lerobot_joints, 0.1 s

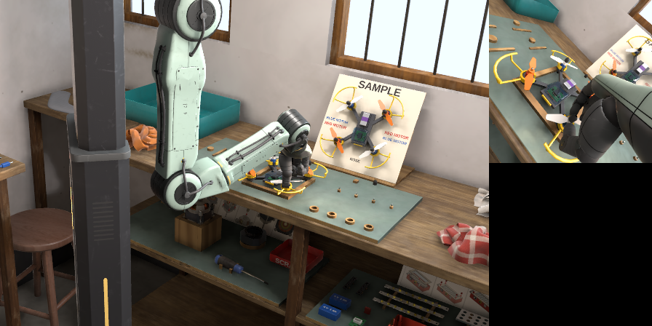R joints -15 -8 122 26 -84 -40, 425 206 51, 2 4 -100, 51 86 4, 7, tips 22 38 129, 24 75 130, 8 53 89, -13 48 79. Torso joints 686. Base. Camera -202 -1378 838, 27 88 -40, 96 -27 6
{"j1.pos": -15.4, "j2.pos": -8.5, "j3.pos": 122.1, "j4.pos": 26.5, "j5.pos": -83.7, "j6.pos": -39.6, "grip.pos": 6, "thumb_x.pos": 22.0, "thumb_y.pos": 38.1, "thumb_z.pos": 128.8, "index_x.pos": 24.1, "index_y.pos": 74.9, "index_z.pos": 130.1, "middle_x.pos": 8.0, "middle_y.pos": 52.6, "middle_z.pos": 88.9, "ring_x.pos": -13.5, "ring_y.pos": 48.4, "ring_z.pos": 79.4, "t1.pos": 686.2, "forward.pos": 0.0, "left.pos": 0.0, "turn_left.pos": 0.0}

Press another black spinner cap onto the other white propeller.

{"j1.pos": -15.4, "j2.pos": -8.7, "j3.pos": 121.6, "j4.pos": 26.5, "j5.pos": -83.1, "j6.pos": -39.9, "grip.pos": 6, "thumb_x.pos": 21.9, "thumb_y.pos": 38.2, "thumb_z.pos": 128.8, "index_x.pos": 24.0, "index_y.pos": 74.9, "index_z.pos": 130.2, "middle_x.pos": 8.1, "middle_y.pos": 52.6, "middle_z.pos": 89.9, "ring_x.pos": -13.4, "ring_y.pos": 48.5, "ring_z.pos": 79.6, "t1.pos": 686.2, "forward.pos": 0.0, "left.pos": 0.0, "turn_left.pos": 0.0}
